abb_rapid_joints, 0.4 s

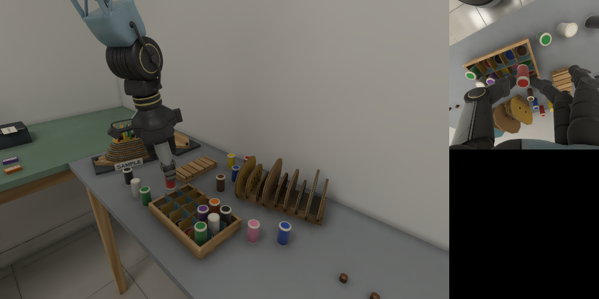R joints -17 33 -8 123 1 16 -49, 634 78 146, 16 -5 -99, 52 86 4, 25, tips 0 -27 175, 30 95 176, 0 21 178, -30 95 176. Torso joints 584. Base. Camera 291 -358 477, 72 53 -45, 60 -80 2
MoveAbsJ [-17.0,33.1,-8.5,122.5,1.1,16.3,-49.5], vmax, fine, tool0;
g_MoveTo 25.0;
Set_thumb [0.0,-27.5,175.3];
Set_index [30.3,95.3,176.0];
Set_middle [0.0,20.8,177.7];
Set_ring [-30.3,95.1,176.4];
Set_torso [583.6];
Set_base [0.0,0.0,0.0];

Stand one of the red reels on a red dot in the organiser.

MoveAbsJ [-14.1,31.8,-13.8,127.0,4.9,14.6,-42.3], vmax, fine, tool0;
g_MoveTo 10.0;
Set_thumb [0.0,-20.3,173.3];
Set_index [30.3,95.2,176.1];
Set_middle [0.0,10.5,174.4];
Set_ring [-30.3,94.6,176.6];
Set_base [0.1,0.0,0.0];
